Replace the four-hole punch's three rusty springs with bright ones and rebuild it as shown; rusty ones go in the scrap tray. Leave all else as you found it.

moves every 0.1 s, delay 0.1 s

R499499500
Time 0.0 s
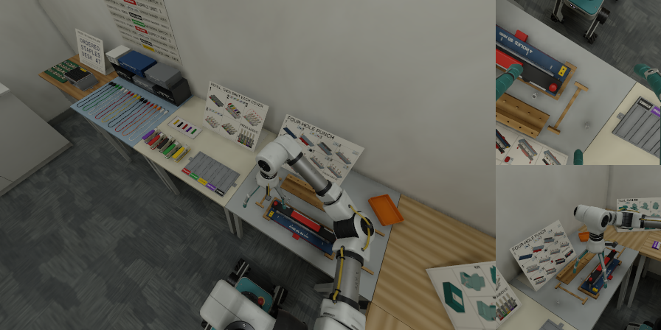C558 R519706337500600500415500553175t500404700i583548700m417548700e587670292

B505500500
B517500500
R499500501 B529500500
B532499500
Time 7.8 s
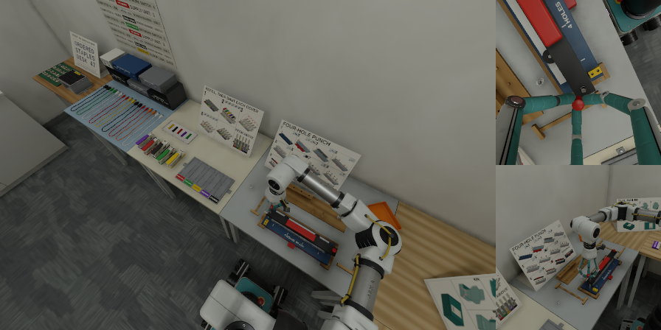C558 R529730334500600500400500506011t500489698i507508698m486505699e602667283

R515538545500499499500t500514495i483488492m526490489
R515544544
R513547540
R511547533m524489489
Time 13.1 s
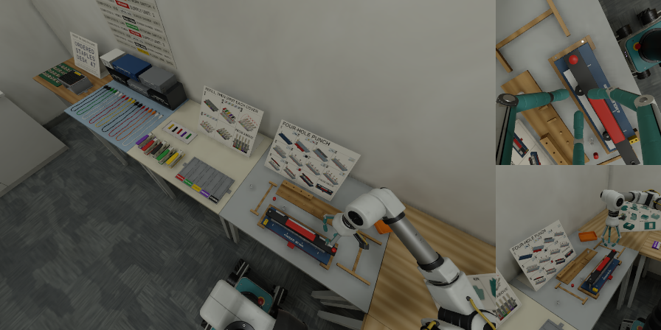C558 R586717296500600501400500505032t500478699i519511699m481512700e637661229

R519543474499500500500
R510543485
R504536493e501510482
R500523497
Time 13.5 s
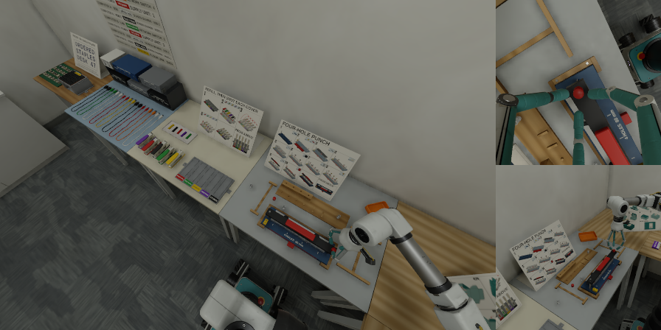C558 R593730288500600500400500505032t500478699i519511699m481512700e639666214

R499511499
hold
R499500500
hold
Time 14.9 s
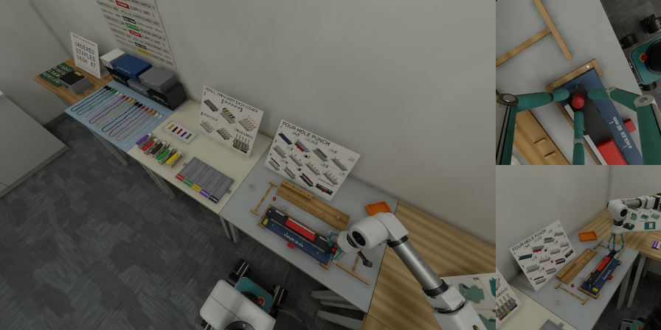C558 R593735287500600500400500505032t500478699i519511699m481511700e639667212

Rt500512500i490494500m510494500
Rt500503499i496498499m504498499
Rt500511496i486492494m514492494
Rt500520492i475486488m526485488
Rt500525489i469482484m532481483
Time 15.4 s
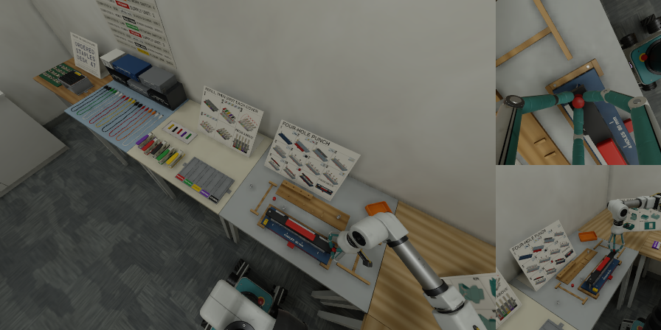C558 R593735287500600500400500505013t500487698i511506698m488507699e639667212

Rt500517494i478488491m523486490
Rt500515494i479489491m522487490
Rm522486490
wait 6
R498497500t500519493i475487489m525484488
R498496500i474487488m526483487
hold
Rt500521492i472485487m529482486
Rt500524490i469483484m532480483
Rt500527488i465481481m536478480
Rt500528488i463481480m537477479
hold
R498495499i464481480
R498494500
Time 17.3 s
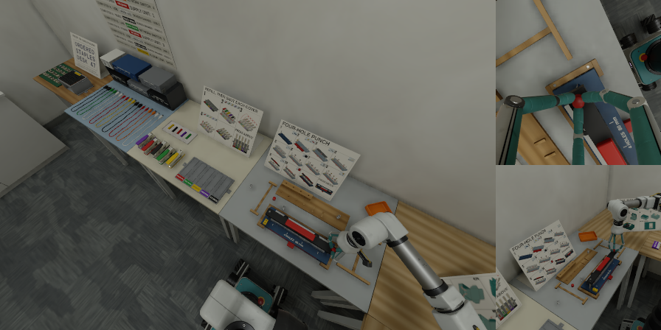C558 R593735287500600500400500505011t500488698i510506698m489506699e639667212

R498492500t500527488i465482481m536478479
R498493499t500524490i469484484m533480482
R499493499t500518494i476488489m526484488
R499493499t500517494m526484487
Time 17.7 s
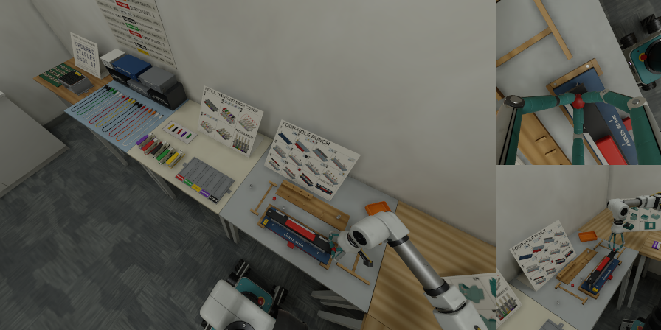C558 R593733287500600500400500505011t500489697i510506698m489506699e639667213

R499494499
hold
hold
R498498500
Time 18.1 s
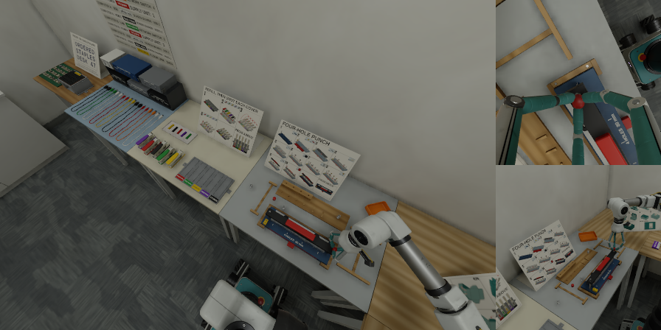C558 R593731287500600500400500505012t500488698i510506698m488506699e639666212

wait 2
R499493501t500516494i478488490m524485488
R500488502t500514495i480489491m522487490
R505491510t500513496i482491493m520488491
R511500519t500511497i484491494m519489492
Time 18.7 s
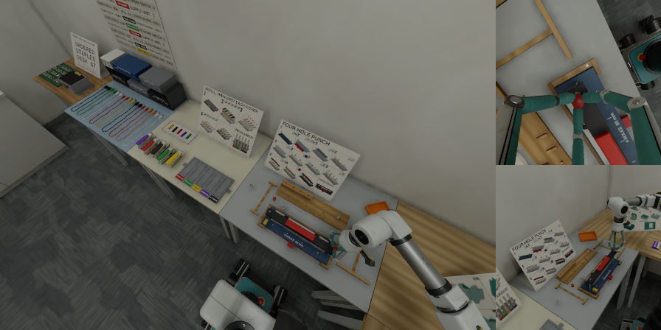C558 R593730287500600500400500505012t500488698i510506698m488506699e639666213

R518514531i485492494m518489492
R522526538t500511497
R524537541i485493494m517490493
R523544540
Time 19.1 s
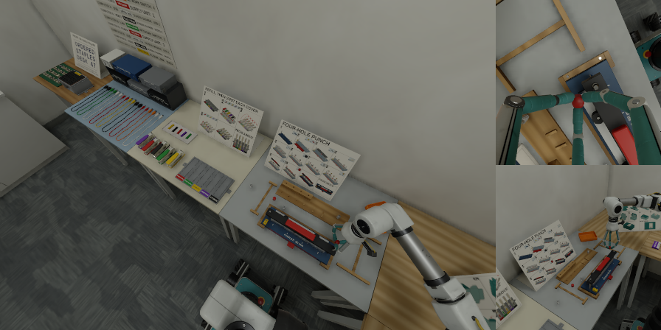C558 R599733296500600500400500505013t500487699i511506699m488506699e639667218

R520548535t500513495i482491492m519489491
R516548528t500515495i481490492m522488490
R511541519t500515494i480489491m522487489e496514510
R505532510
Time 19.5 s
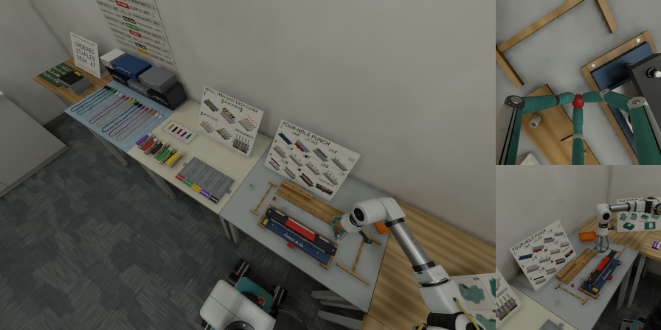C558 R606748308500600499400500505012t500488698i510506698m488506699e637674226

R502518504m522487490
Rt500509498i487494495m515491494
R499502500
hold
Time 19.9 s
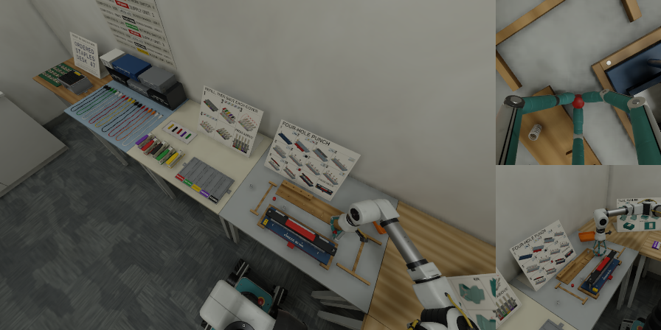C558 R608757311500600500400500505012t500488698i510506698m488506699e636676227

Rt500510497
hold
R498500500
R498502500
R498504499
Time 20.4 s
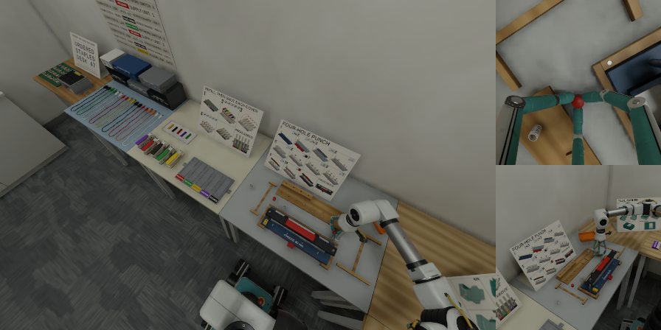C558 R608757311500600500400500505013t500487699i510506699m488506699e636676227

R498505499
R499506499
R499506500
R499504500
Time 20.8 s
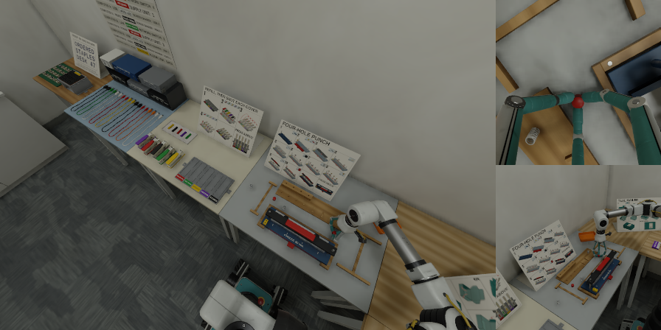C558 R607759311500600500400500505013t500487699i510506699m488506699e636677227

R499499500t499511496i487493495m516491493
Rt499512496i485492494m518490493
Rt499512496
Rt499511496
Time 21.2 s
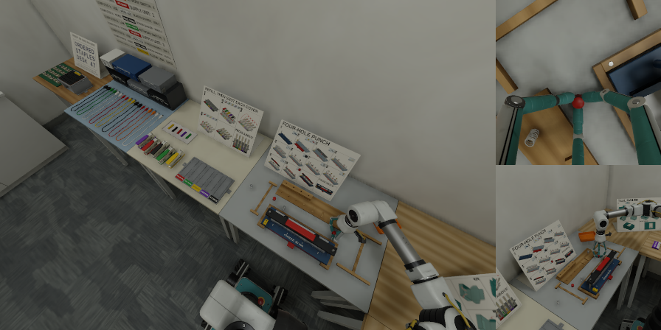C558 R608760311500600500400500505013t500487699i511506699m488506699e636677227

Rt499511496m518490492
hold
Rt499510496i486493494m516491493
Rt500505499i494497498m507496498
R498500500t500499500i501500500m500500501
Rm499500500
R498499500t500498500i501501500m499501500
R499498499t500498500i501501500m498501499
R499496499t500496500i503502500m497502500
R499490499t500494500i506504500m495503500
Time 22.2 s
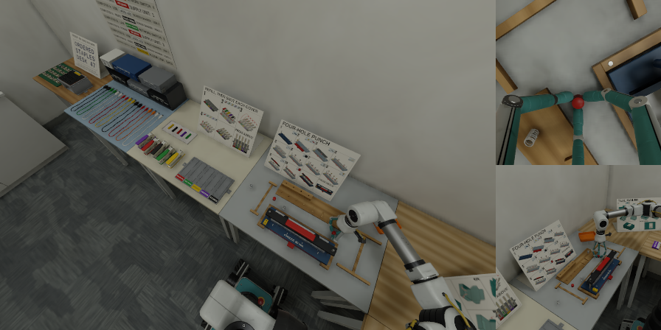C558 R607760311500600500400500505018t500484699i513507699m486508699e636678227

R499484500
R499479500m497502500
R499476500t500499501i502501501
R498481500t500499501
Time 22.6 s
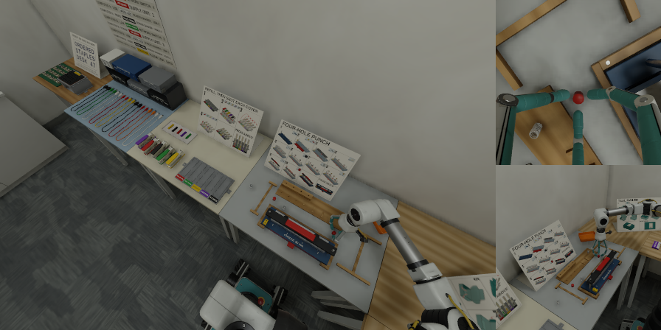C558 R607755311500600500400500505030t500479699i518511699m481510699e636676227

hold
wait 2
R499498500
hold
R499496500t500496500i503501500m497502500
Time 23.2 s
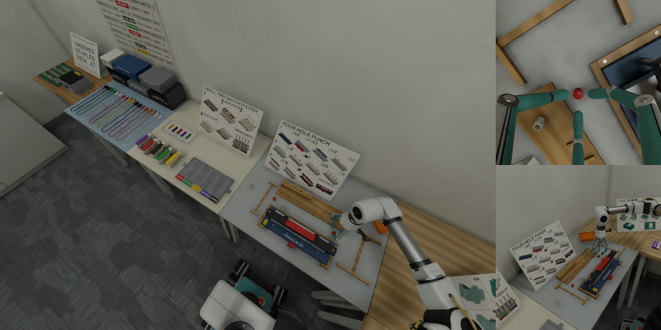C558 R607751311500600500400500505032t500478700i520512700m481511699e636674227

R498489499500497500500t500491500i508504500m492505500
R497478499500493500500t500486500i512507500m488507500
R494463499500487500500t500484500i514509500m485509500
R490450499500483500500t500483500i515509500m485509500
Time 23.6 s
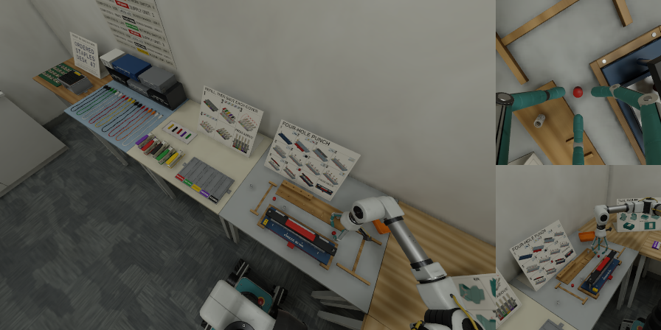C558 R607748311500600500400500502049t500468700i527515700m473515699e636673227

R482440500500479500500t500483500i515509500m485509500
R474438499500477500500t500484500i514508500m486508500
R464440498500475500500
R455446498499475500500
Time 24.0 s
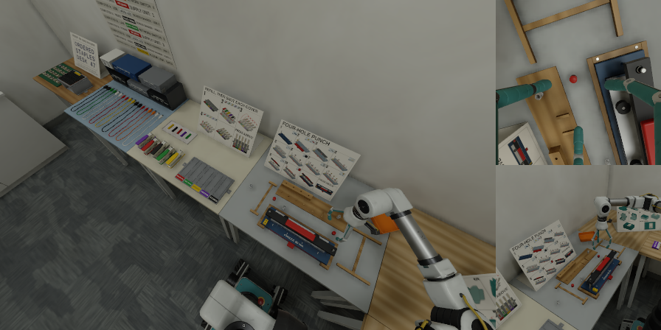C558 R602730311500600501402500480093t500446700i546527700m454526699e637667229

R445455497499475500500e493480527
R438467498499475500500
R434485497500475500500
R434503497500475500500
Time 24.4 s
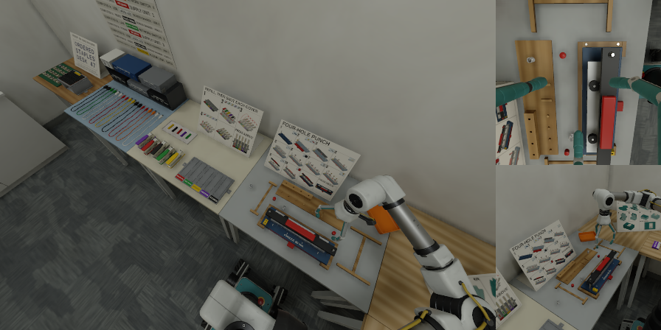C558 R586715310500600500412500452103t500442700i550529700m450529699e634660238

R440523497500476500500
R449539497500476500500
R464550498500477500500
R477553498500479501500
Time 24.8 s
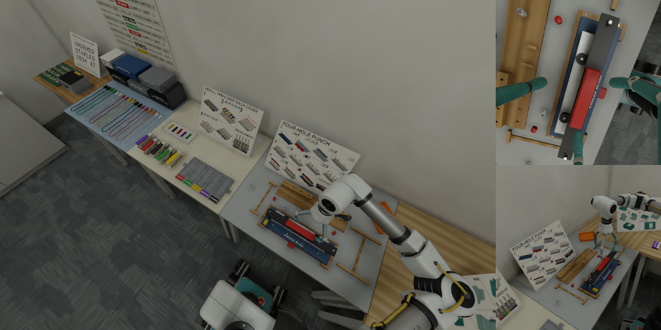C558 R566720309501600500430501429103t500442700i550529700m450529699e630662250

R488546499500485501500
R494534498
R497519499
hold
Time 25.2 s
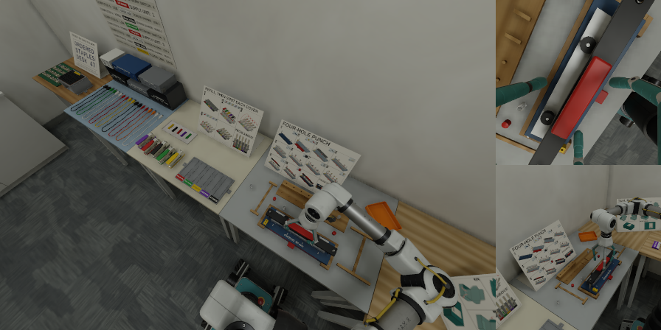C558 R561736308500600500445500417103t500442700i550529700m450529699e628671252

hold
hold
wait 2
R499500500
R499502500
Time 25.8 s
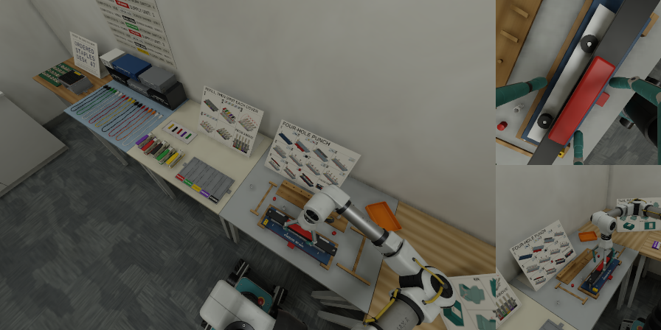C558 R560738309500600500445500416103t500442700i550529700m450529699e628672251

hold
hold
R499499500
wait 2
Rt500524500i489493500m511493500
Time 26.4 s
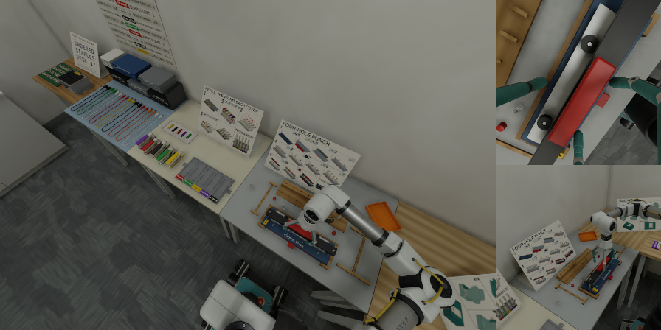C558 R561739309500600500445500416103t500442700i550529700m450529699e628672251

Rt500522500
Rt500520500m509495500
Rt500517500i495497499m506496500
Rt500517500i493496499m508495500
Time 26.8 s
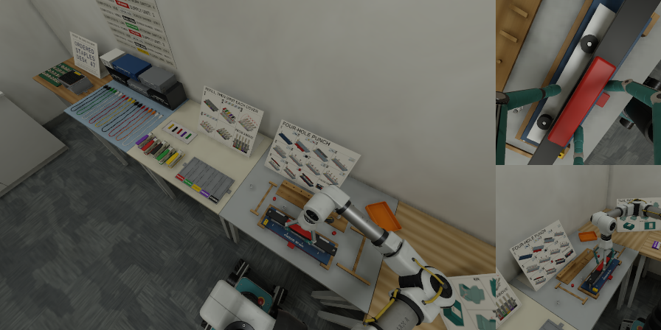C558 R561739309500600500445500416075t500464700i541524700m459524700e628672252

Rt500516499i492494498m509493499
Ri493493498m509493499
Rt500513498i495493499m507492499
Rt500518497i496492500m505491499
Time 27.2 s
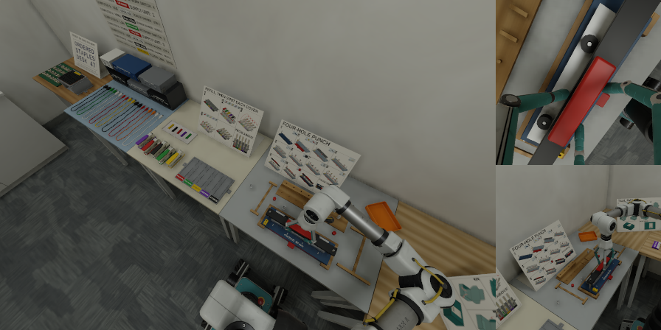C558 R561739309500600500445500416060t500479701i537523699m463523700e628672251

hold
Rt500507498i502498501m498498500
Rt500510495i503497500m496496499
Rt500512494i504495500m495494499
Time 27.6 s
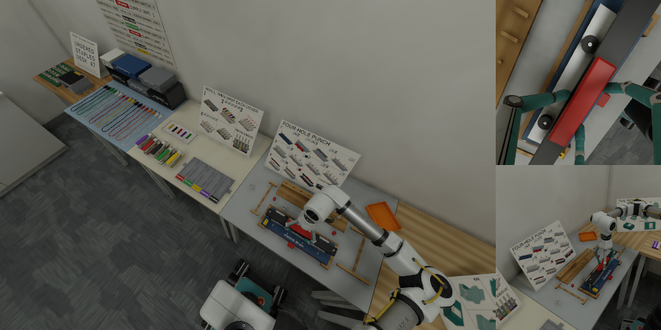C558 R561739309500600500445500416061t500480701i538525700m462525700e628672251

Rt500515493i504492500m495492499
Rt500519493i504489500m495489500
Rt500522494i504487500m496486500
hold
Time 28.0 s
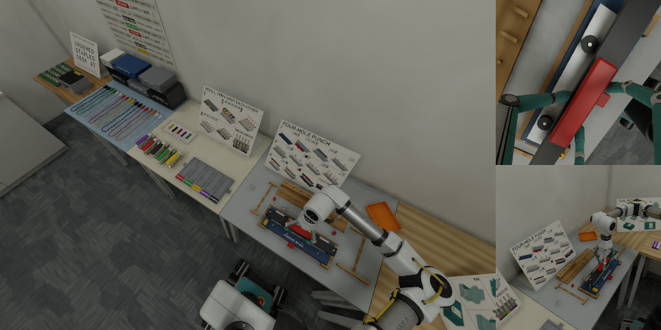C558 R561739309500600500445500416061t500481699i539525700m461525699e628672251

R499497499
R499495499
R499492500
R498489500
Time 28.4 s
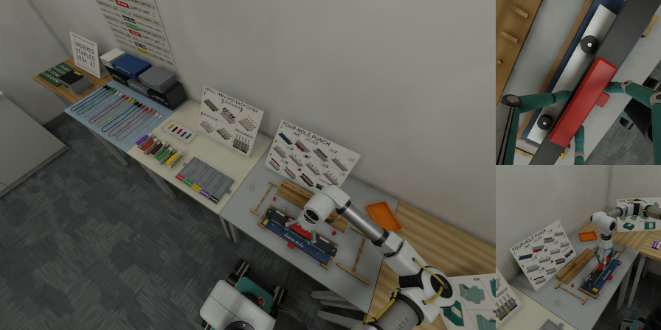C558 R561738309500600500445500416061t500481700i539525700m461525700e628672251

R498488500
R498487499
R499485499
R499484500
